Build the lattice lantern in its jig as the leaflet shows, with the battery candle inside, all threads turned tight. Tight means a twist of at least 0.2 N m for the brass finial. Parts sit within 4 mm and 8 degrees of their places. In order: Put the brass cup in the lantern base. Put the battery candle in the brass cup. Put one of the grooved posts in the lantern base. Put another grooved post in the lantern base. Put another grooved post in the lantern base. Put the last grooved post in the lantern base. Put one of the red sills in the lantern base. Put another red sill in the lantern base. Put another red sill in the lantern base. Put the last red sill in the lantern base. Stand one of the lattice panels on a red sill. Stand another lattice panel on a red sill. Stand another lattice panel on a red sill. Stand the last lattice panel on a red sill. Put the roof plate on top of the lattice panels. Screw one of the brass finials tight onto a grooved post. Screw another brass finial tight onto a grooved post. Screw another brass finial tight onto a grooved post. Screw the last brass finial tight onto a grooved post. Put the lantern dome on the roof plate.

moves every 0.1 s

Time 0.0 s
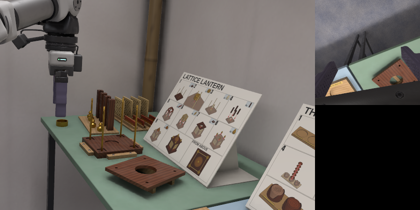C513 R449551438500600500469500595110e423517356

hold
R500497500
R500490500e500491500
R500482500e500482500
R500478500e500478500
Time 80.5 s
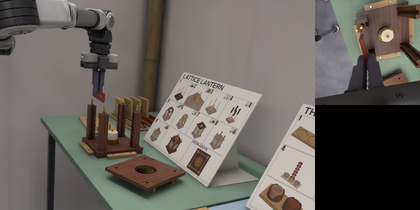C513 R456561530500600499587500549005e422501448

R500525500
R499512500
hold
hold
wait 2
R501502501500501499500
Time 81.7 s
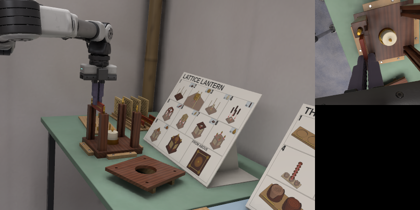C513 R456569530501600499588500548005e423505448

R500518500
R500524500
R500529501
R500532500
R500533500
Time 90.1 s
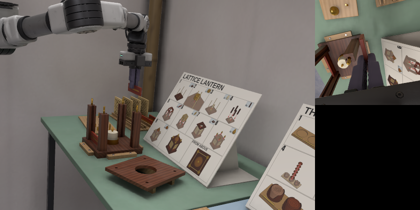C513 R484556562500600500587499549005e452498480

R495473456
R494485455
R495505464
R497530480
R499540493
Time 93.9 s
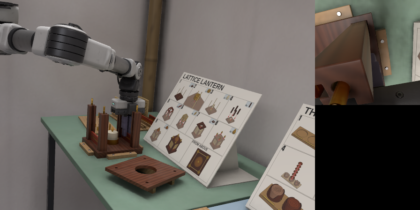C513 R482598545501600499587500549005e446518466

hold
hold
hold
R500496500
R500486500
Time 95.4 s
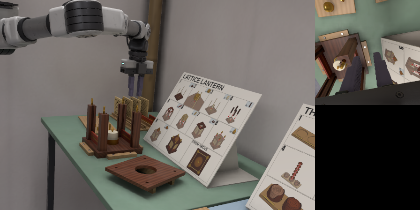C513 R486565566501600499587500549022e453501480

R513516550
R512516550
R512517550
R513517550
R513517550501500500500
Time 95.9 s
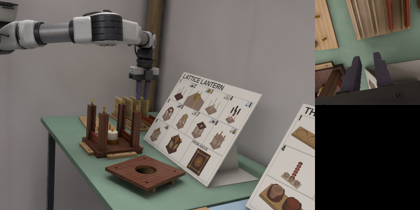C513 R493574593500600499587500549022e464507506

R513518549
R512521546
R510527539
R507532529500500500500
R504529516
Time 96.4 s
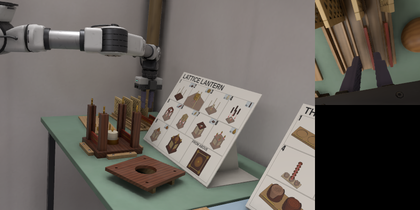C513 R497588614499600499587501549022e466516530

R502520506
R501509501
hold
hold
R500510500
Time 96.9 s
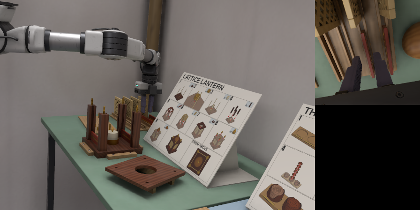C513 R498591615500600500587500549022e466519532

R500519500
R500521500
R501517500
R500510500
hold
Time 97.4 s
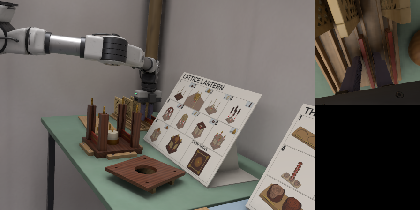C513 R498600615500600500587500549022e466524533

hold
hold
R500500500501500500478
hold
hold
hold
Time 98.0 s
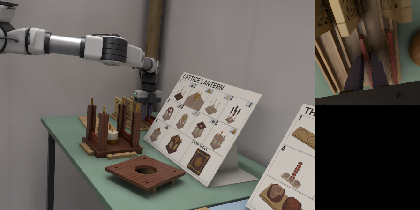C513 R498600615500600501587500549007e466524533

hold
hold
R500494500
R500484500
R497475493500505500500
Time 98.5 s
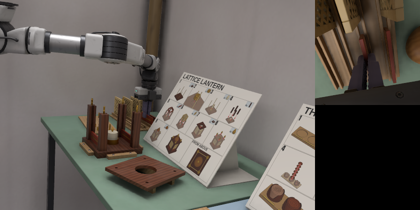C513 R498596615500600501588500548005e466522532

R491471481499513500500
R486470471499520500500
R483470466500524500500
R481470463500526500500
R480470462500527500500
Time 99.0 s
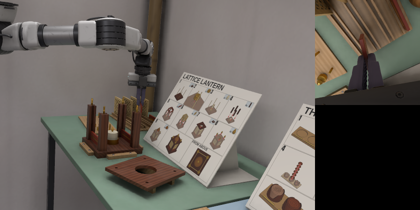C513 R489580597501600501600499509005e465510514

R480470462500527501500e489480458
R480470462500526501500e487481461
R480470462500526501500
R481470461499527501500
R481470461499527501500
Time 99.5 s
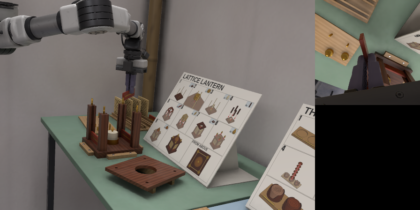C513 R479563576501600500592500460005e458498492

R480470462500527500500
R480470462500527500500e472480464
R480470462500527501500e474494464
R481479462500526501500e474500464
R481494462500526500500e471498466
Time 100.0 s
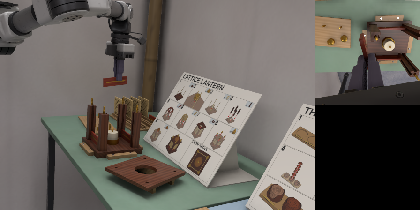C513 R469550555501600500561500421005e444491471

R484513470500521500500
R491532485500512501500
R497538496
R500531500
R500518500
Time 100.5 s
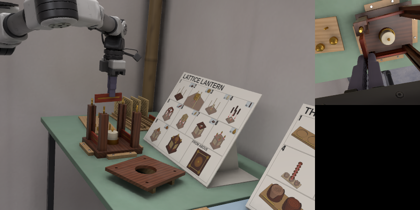C513 R465565549500600500548500412005e439495464

hold
R500501500
hold
hold
R500500500499500501500
R500500500498500502500
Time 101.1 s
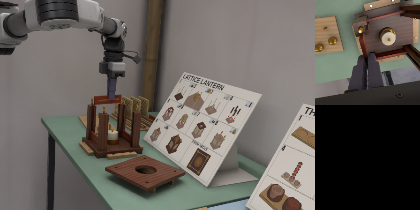C513 R465566549499600499548500412005e440496464

R501500500498500503500
R500499500499500503500
R500499500499500502500
R500500501499500502500
R500503501
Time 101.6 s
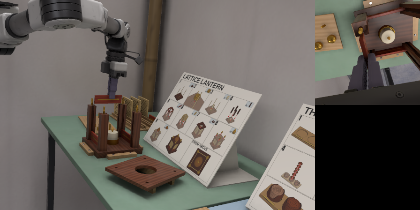C513 R465566549495600497548500412005e442496466

R500506500
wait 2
R500500500
hold
R500501500
R500505500
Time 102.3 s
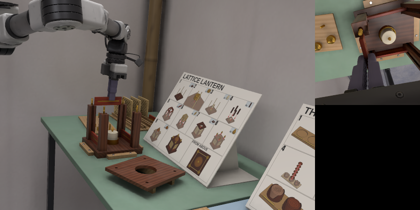C513 R465568549495600497548500412005e442497466

R500511500
R500518500
R500523500
R500529500500500499500
R500532500
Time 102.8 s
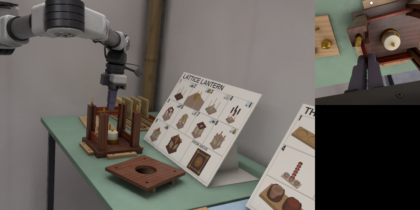C513 R466578549495600497548500412005e444502467

R500533501501500499500
R500533500501500499500
R500528500
R500523500500500499500
R500516500
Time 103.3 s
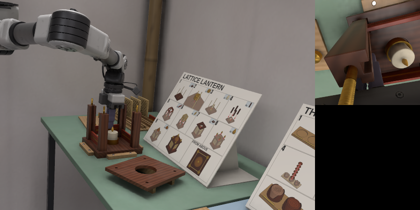C513 R466594549497600498548500412005e447510468

R500511500
R500505500
hold
hold
R500500500501500500517
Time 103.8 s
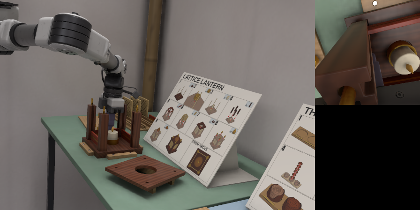C513 R466597549497600498548499412005e447511468

hold
hold
hold
hold
hold
R500494500
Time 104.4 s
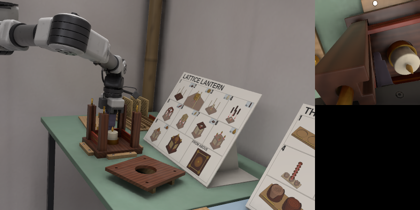C513 R466597549497600498548500412022e447511468

R500483500
R500471500
R500461500e494483498
R500455500
R500451499
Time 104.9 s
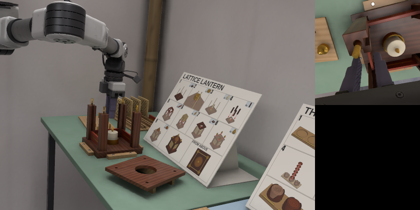C513 R466580549497600498548500412022e444503466

R503451503499503500500
R508455511499508500500
R513468518500512500500
R516484523500515500500
R517497525500517500500
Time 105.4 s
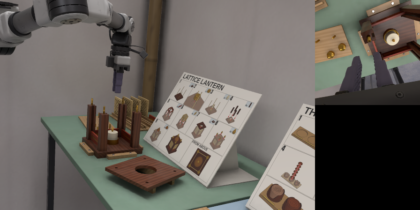C513 R470561556497600498533499406022e445492472

R518505526500518499500
R518509525500518499500
R518510525500518499500
R518510526500518499500
R517510526500517499500
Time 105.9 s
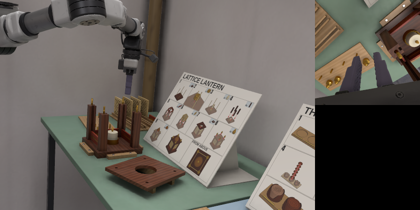C513 R480565571498600499499499400022e454493487

R517510525500517499500
R518510525500518499500
R518510525500518499500
R517510525500517499500
R517509525500517499500
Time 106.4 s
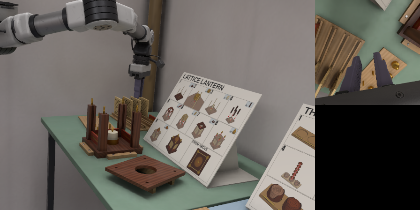C513 R489570585498600500467499406022e460495502

R517509525500518499500
R518510525500518499500
R518510525500517499500
R517510525500517499500
R517510525500518499500
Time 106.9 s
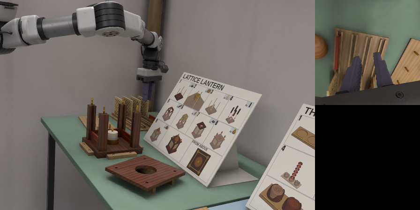C513 R498575599499600500437500422022e464500518

R518511526500518499500
R518513526500517500500
R517518524500516499500
R515525522500516499500
R512527517500512499500
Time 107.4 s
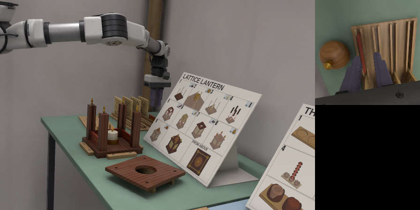C513 R507584612500600500416500446022e465508535

R506525509500507500500
R502517504
R501507501
R500502500500500499500
R500500500
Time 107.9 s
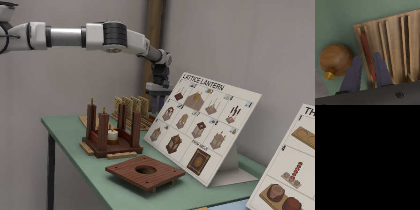C513 R509592615500600500412500452022e465513540

hold
R500505500
R499514500
R499520501
R500519501
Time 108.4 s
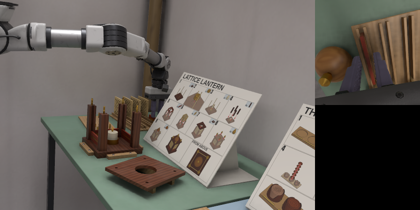C513 R509597615500600500412500452022e465516540

R500514500
hold
hold
hold
R500500500500500500478
hold
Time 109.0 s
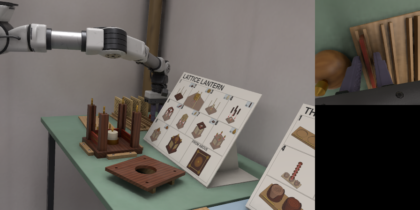C513 R509600615500600500412500452022e465518541

hold
hold
hold
hold
R500494500
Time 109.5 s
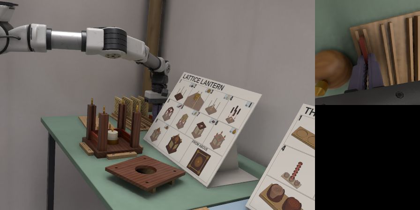C513 R509600615500600500412500452005e465518541

R500484500
R500471500
R500460500
R500452497499498500500
R497448492499496501500
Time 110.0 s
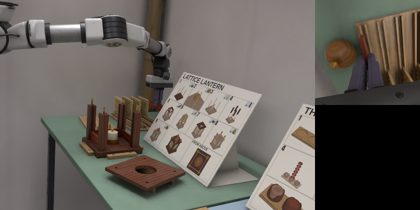C513 R509583615501600500413500451005e464508539

R493451482500491501500
R490460468500484500500
R486470457500479500500
R484478452500476501500e494486446
R483484450500475501500e491490445
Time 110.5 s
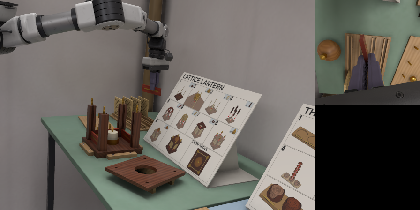C513 R502562594501600500436500423005e463495517

R483486449500475501500e487489447
R482485449500475501500
R482484449500474501500
R482485449500474501500e480502449
R483486448500474501500e480512449
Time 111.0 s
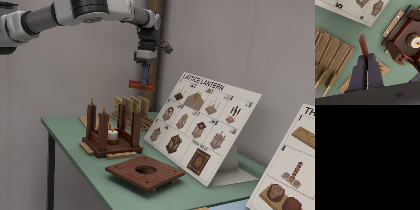C513 R493554566501600500479500402005e454491488

R484486448500474501500e476510452
R483485449500475500500e471504455
R482485449500475500500
R482485449500474501500
R483493450500475501500
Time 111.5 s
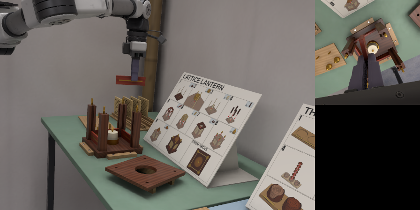C513 R484546538501600500526500404005e439494464

R484506452500476501500e464508466
R488522462500481500500e471512473
R493538479500489500500
R497542492
R499534498
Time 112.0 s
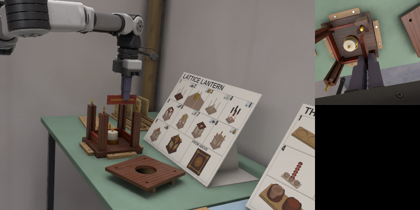C513 R480562524500600500548500412005e427502451

R500520500500500500500
R500508501
R500502501
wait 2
R500501500
R501503500499499501500
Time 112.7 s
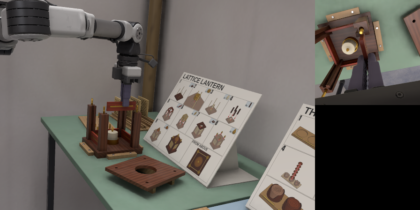C513 R480566524500600500548500412005e428505451

R501505500
R500506500
R499508500
R500512500
R500520500
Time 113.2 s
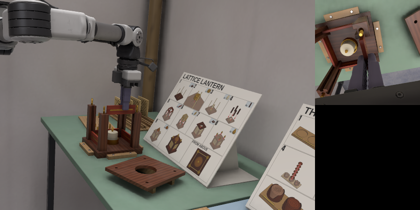C513 R480570524500600499549499413005e429506451

R501525500
R500529500
R500532500
R500534501
R500532501
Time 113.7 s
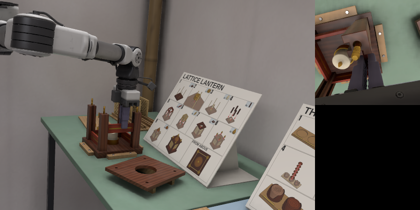C513 R480586524499600499549499413005e431514451

R500528500
R500523500
R500517500
R500511500
R500505500
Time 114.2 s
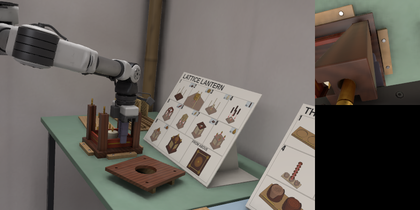C513 R480598524499600499549499413005e432519452

R500502500
hold
hold
R500500500500500500517
hold
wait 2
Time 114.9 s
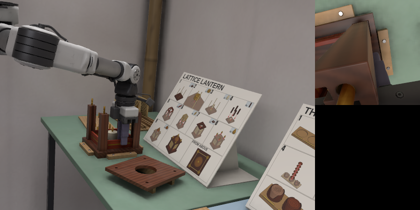C513 R480598524500600499549499413022e432520452

hold
hold
R500494500
R500483500
R500471500e496488497
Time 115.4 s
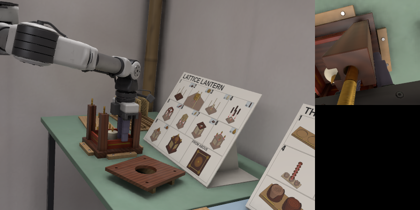C513 R480593524500600499549499413022e431518452

R500461499
R500455501
R500451503500499501500
R501454512500495501500
R502461525500490500500
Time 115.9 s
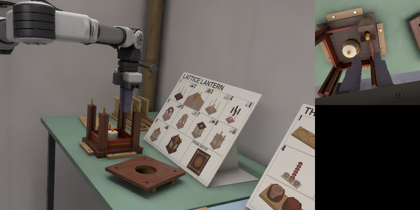C513 R480569528499600499553500415022e431506452

R502473538500486500500
R502487547500483500500
R502496551500481500500
R502500552500480500500
R502501552501480500500
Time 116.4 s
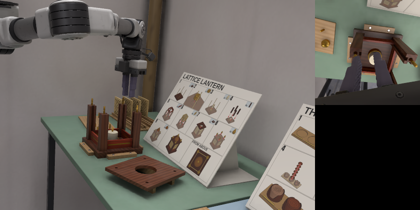C513 R480563554500600499579499438022e446503469

R502501552501480500500
R502501552500481500500
R502501552500481500500e525507545
R502501552501480500500
R502501552501480500500
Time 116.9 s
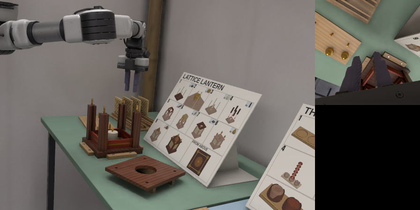C513 R481564583499600499596500471022e460505493

R502501552500481500500
R502501552500481499500
R502501552501480499500
R502501551501480500500
R502501551501481500500
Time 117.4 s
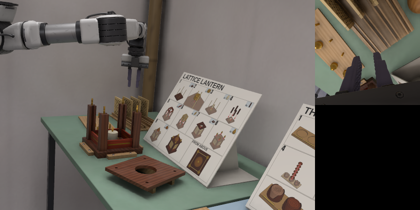C513 R482564611500600499600500508022e465507521

R502501552501481500500
R502502552500480500500
R502504552500480500500
R502511547501483499500
R502522538501486499500
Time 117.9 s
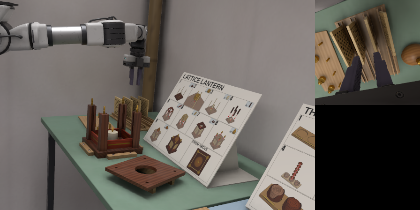C513 R482567638500600500591500542022e462510549

R501528526500490500500
R501526513500495500500
R501517504
R501507500501500499500
hold
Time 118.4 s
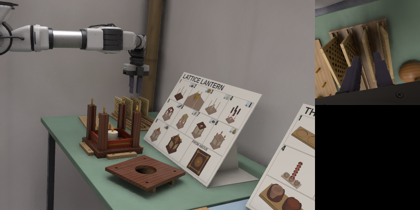C513 R482577643500600500588500548022e460516557

hold
R501512499
R501523499
R500526500
R499521501
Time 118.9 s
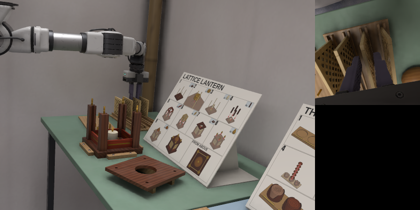C513 R482586643500600500588500548022e460520557

R500513500
hold
hold
hold
R500500500500499501478
hold
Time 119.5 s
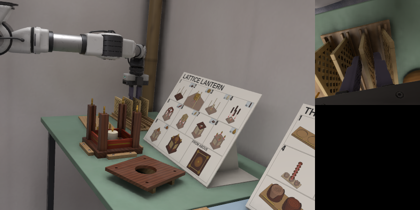C513 R482588643500600500587501549022e460522557

R500500500500500500500
hold
hold
hold
R500494500
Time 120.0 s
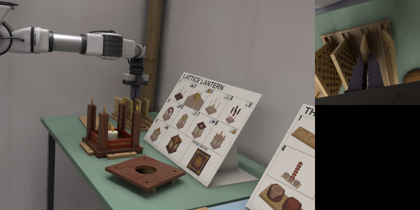C513 R482588643500600500587500549005e460522557

R500484500
R500472498
R500461495
R500456487
R499457476
